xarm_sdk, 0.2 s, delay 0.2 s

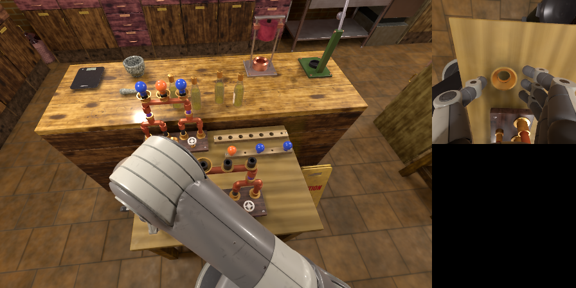R 61 529 49, 0 0 -100, 79 61 0, 72, tips 0 -48 176, 30 46 178, 0 47 178, -30 46 178. Base. Head 32 55. Camera 1 195 921, 48 30 -82, 53 -85 0
arm.set_servo_cartesian([60.7, 528.9, 49.5, 180.0, 0.2, 127.8])
arm.set_gripper_position(400)
arm.move_thumb(0.0, -48.3, 175.8)
arm.move_index(30.3, 45.8, 177.8)
arm.move_middle(0.0, 46.6, 177.8)
arm.move_ring(-30.3, 45.7, 177.6)
base.move(0.0, 0.0, 0.0)
head.move(32.3, 55.3)

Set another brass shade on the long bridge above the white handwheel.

arm.set_servo_cartesian([60.6, 528.7, 23.9, 179.9, 0.1, 127.8])
arm.set_gripper_position(401)
arm.move_thumb(0.0, -48.6, 175.3)
arm.move_index(30.3, 46.1, 177.9)
arm.move_middle(0.0, 46.4, 177.5)
arm.move_ring(-30.3, 46.1, 177.7)
head.move(32.1, 55.3)
